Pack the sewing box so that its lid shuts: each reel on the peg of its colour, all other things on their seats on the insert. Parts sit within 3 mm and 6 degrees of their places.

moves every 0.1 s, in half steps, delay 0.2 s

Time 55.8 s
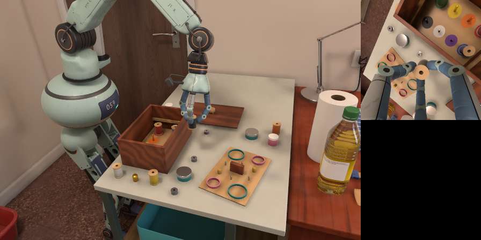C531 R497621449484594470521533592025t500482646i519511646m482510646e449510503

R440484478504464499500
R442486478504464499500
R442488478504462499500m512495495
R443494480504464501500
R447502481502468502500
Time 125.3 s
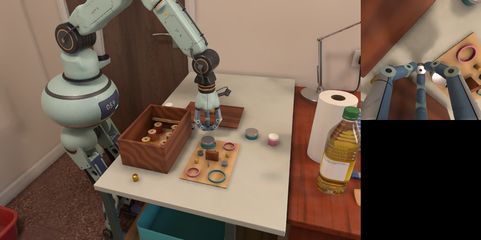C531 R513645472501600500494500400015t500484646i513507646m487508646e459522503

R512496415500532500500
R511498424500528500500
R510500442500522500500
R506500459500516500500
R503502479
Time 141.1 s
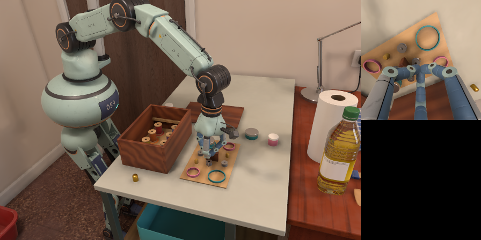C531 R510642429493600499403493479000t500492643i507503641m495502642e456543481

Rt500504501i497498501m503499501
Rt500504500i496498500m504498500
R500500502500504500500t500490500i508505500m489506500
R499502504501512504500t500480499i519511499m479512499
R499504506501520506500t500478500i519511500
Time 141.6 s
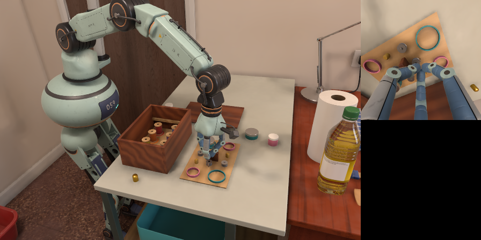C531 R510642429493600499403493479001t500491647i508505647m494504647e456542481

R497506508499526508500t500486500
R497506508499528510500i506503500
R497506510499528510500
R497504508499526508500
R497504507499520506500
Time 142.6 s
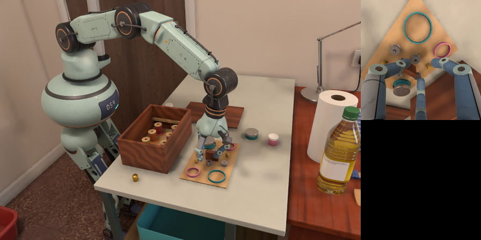C531 R508644432482598502403482513047t500469647i527516646m473516646e458549482

R500528500
R498522500
R492512501
R488506502
R488500502
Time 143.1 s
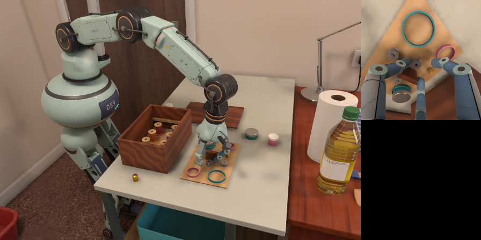C531 R508649432482598503403482514047t500469647i527516646m473516646e459552481

R488500502
R490500499
R490500499
R494500501
hold
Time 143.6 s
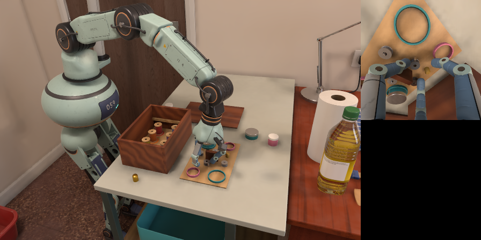C531 R505650433482598503403482514047t500469647i527516646m473516646e458549481

R500500500
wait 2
R506500499500498500500
R512500500500496500500t500503500i497498500m503498500
R516500500500494500500t500505499i495497499m505497499
R514500498500494498500t500505500i496498500m503498500
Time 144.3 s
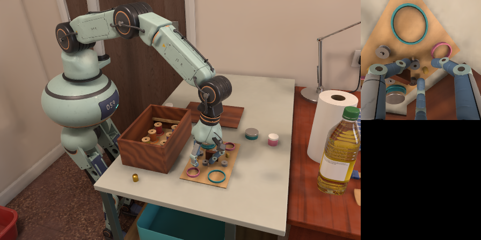C531 R504650433482598503403482514047t500469647i527516646m473516646e458549481

R508504499499496494500t500505500i496498500m504498500
R502504500498500488500t500504501i497498501m503498501
R496504501498500486500t500505500i496498500m503498500
R496504499498500484500t500505500i496498500m504498500
R496506499498500484500t500502499i498499499m502499499
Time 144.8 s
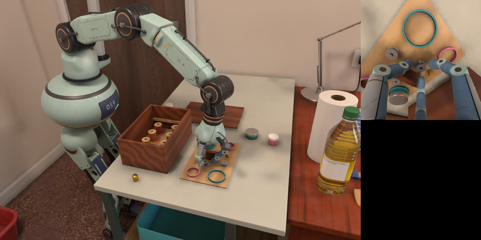C531 R508651432486599501401486510035t500475647i522513646m478513646e458548481

R498504498498500484500t500507497i492495496m509495496
R498504500498500488500t500503499i497498499m503498499
Rt500508497i491495496m509495496
R500500500t500511495i487493493m513492493
Rt500513494i484491491m515491491
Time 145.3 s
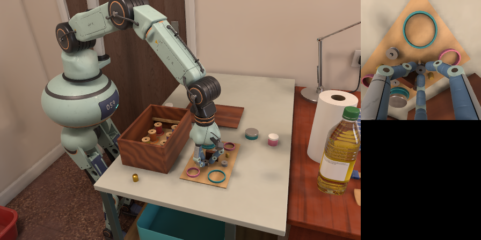C531 R507652432500600499400500510019t500483645i515509644m485509644e455541481

Rm515491492
Rt500506497i490495495m510495495
Rt500507497i490494495
Rt500508496i489493493m511494493
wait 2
R500500502502500502500
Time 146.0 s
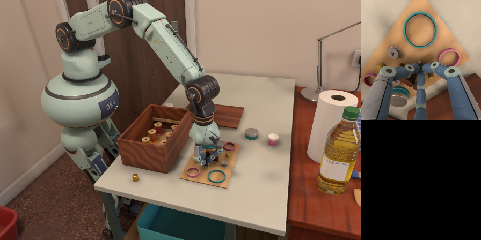C531 R507651432501600499400501510008t500488643i510506643m490506642e454540481

R500494502t500508496m510493494
Rt500504498i494496497m506496497
R500496500500500502500t500496501i502501501m498501501
Rt500490503i509505504m491505504
Rt500489503i510506504m490506504
hold
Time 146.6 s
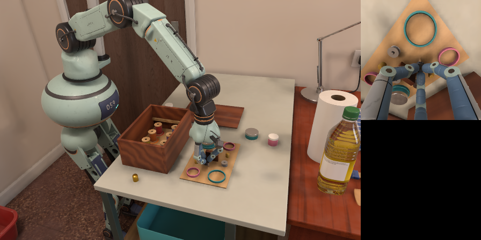C531 R507650432500600500400500510008t500487644i510506643m490506643e454540481

Rt500497501
Ri501501500m499501500
hold
Rt500501500
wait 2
R502506500500498500500
R502512498500496498500
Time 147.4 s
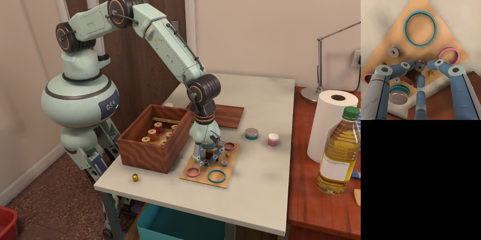C531 R507650432499600500400499510029t500478647i519511646m481512646e455540481

R502512498500496498500
R500510500500496500500
hold
R500502500
Rt500505500i496498500m503498500
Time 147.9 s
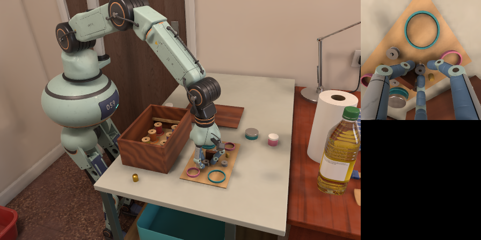C531 R508653432500600500400500506029t500478647i519511646m481512646e455542480

hold
Rt500505500m503498500
Rt500505500i496498500m504498500
Ri496498500m504498500
Ri497498500m504498500
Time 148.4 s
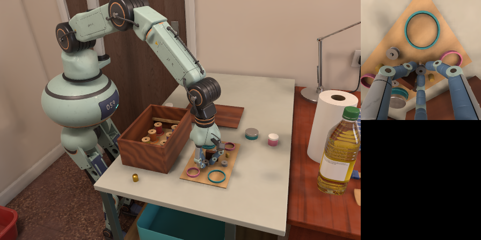C531 R508653432500600500400500506021t500483647i516510646m483510646e455542480

Rt500504498i496497498m504497498
Rt500510495i489493493m511493493
Rt500515491i482489488m518489488
Rt500516491i481489488m519489488
hold
Rm518489489
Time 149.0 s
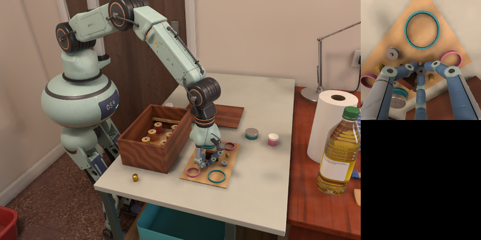C531 R508653432500600500400500506016t500486646i514508646m486508646e455542480

hold
hold
R501474496500494498500
R505452493500488498500
R507450489500482500500
R508466487500478500500
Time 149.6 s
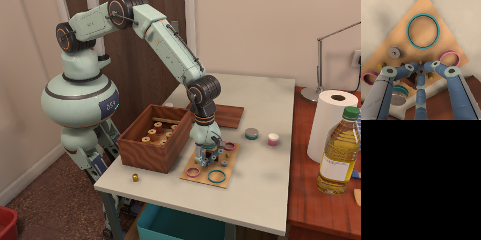C531 R508649431501600500400501503015t500486646i513508646m486508646e454541481

R508480489500480500500
R505488491500486500500
R501496496500492500500
hold
hold
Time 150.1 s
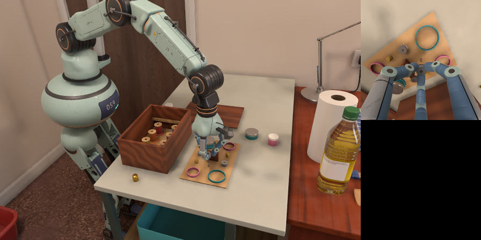C531 R509642429501600500401501488015t500486646i513508646m486508646e453538481

hold
R502514502498500500500
R502528502
R500532500498500502500
R500528498
R500524500
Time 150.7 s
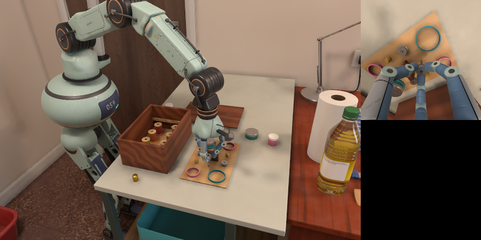C531 R510644429500600499401500487015t500486646i513508646m486508646e454540480

R500520500
R500510500
R500506500
R500504500
hold
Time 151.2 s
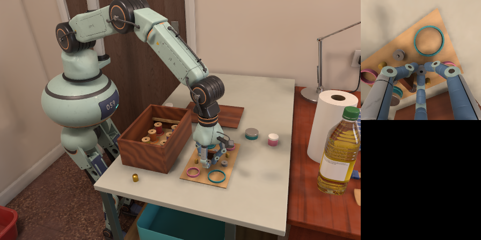C531 R510650429500600499401500487014t500486646i513508646m486508646e455544480

Rt500511495i486492492m514491492
R498500500t500504499i495497498m505497498
Rt500499500i501500500m499500500
R498500500t500498500i502501500m498502500
R498498500t500501499i499500500m500500499
R500486500t500501500i499500500
R500476500t500499500i501501501m503498501
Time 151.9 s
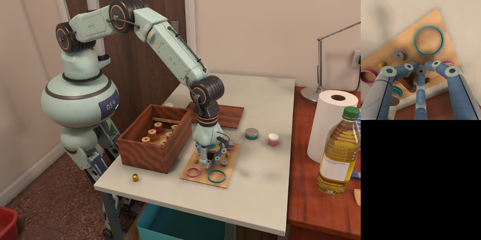C531 R510650429500600499401500487018t500484647i515509646m484509646e455544480

R500478500t500503499i496498498m503498499
R500488500t500509496i489493494m510494495
Rt500515493i481489489m516490490
Rt500502501i499499502m501499502
R500504500i503502505
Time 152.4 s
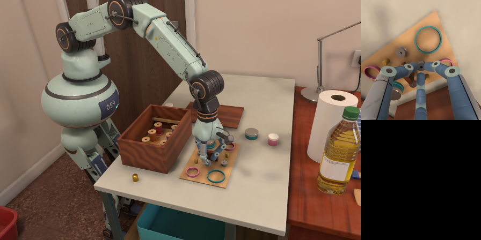C531 R509646429500600499401500487011t500487645i512507645m488507645e454541480

R500508500t500497503m498502504
R500514500t500503499i496498498m504498498
R500518500t500499500i499500500m501500500
R500524500t500499501i501500501
R500526500t500498501m498502502
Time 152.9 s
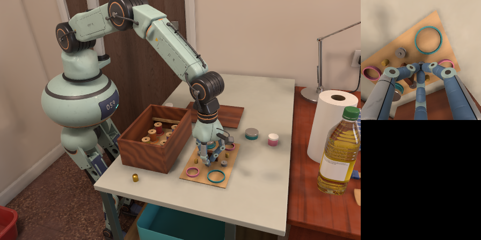C531 R510648429500600499401500487005t500490646i509505646m491505646e455542480

R500518500i503502502m497502503
Ri504502502
Ri505503503
Ri505503503m496503503
R500510500t500497500i508505503m492505504
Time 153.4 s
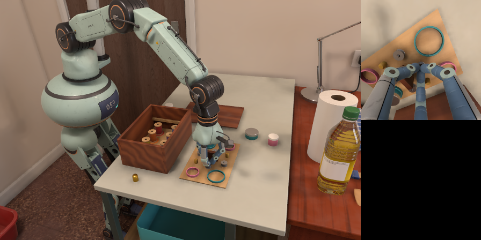C531 R510650429500600499401500487002t500489646i507504645m493504645e455544480

R500496500i509506503m491505504
R498476500t500494500i513508503m487508504
R496450499t500488500i515509501m481511502
R490426497i508504499m490506499
R469420494500502500500i503502499m496502498
R444418490500504500500m502499498
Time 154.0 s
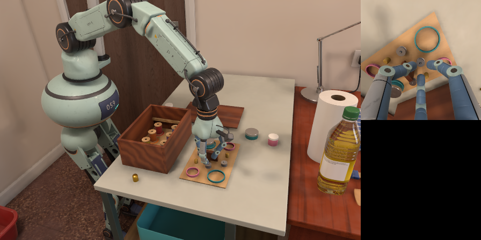C531 R509645429500600499401500487025t500482646i519511648m481511649e454540481

R421430485502504500500
R405448483502504500500
R396466482502504502500
R394476481500506502500
R392482481500506502500
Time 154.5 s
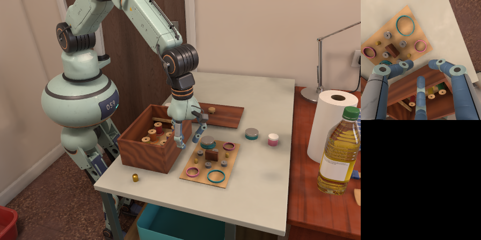C531 R490625425501600499401501490035t500475646i522513647m478513646e443520482

R392488481500504502500
R396502480502504502500
R398518480502504502500
R419542485500504500500
R440562490
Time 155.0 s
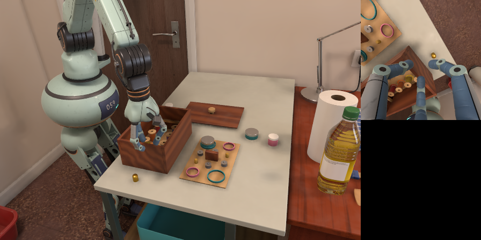C531 R461623420500600500400500494035t500475646i522513647m478513646e428509481

R467576495500502502500
R488582498
R498572500
R500552500
R500526500
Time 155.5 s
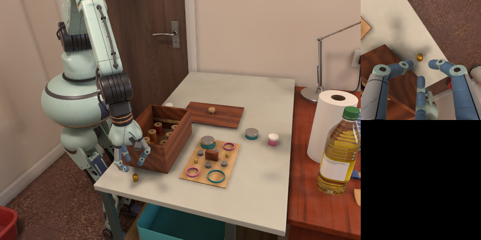C531 R450641418500600501400500496035t500475646i522513647m478513646e425515473

R500508502
hold
R500500500
R502502500
R502514500
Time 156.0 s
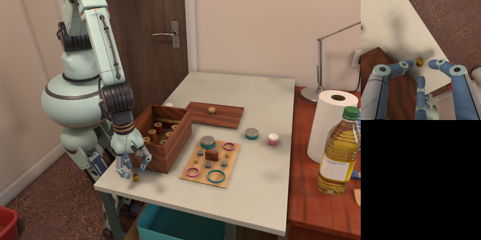C531 R450646419500600500400500496035t500475646i522513647m478513646e427519471

R504524501498500500500t500505500i495497500m504497500
R504526501
R502522502t500505500i495497500
R500514500t500505500i495497500m504498500
Rt500505500i495497500m504498500
